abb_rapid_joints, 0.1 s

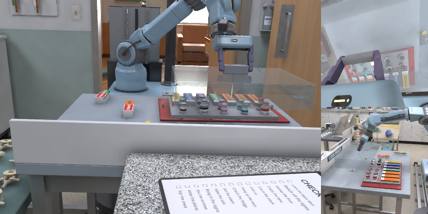R joints -65 49 -63 77 -121 -62 19, 633 317 1043, 44 1 -90, 1 -100 0, 70. Torso joints 488. Base. Camera 1495 142 1189, -95 0 -30, -1 100 3
MoveAbsJ [-64.8,49.1,-62.6,77.3,-121.2,-61.6,18.9], vmax, fine, tool0;
g_MoveTo 69.5;
Set_torso [488.2];
Set_base [0.0,0.0,0.0];

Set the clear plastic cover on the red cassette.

MoveAbsJ [-72.2,45.4,-65.4,87.1,-123.0,-57.1,16.1], vmax, fine, tool0;
g_MoveTo 61.8;
Set_base [0.0,-0.2,0.0];
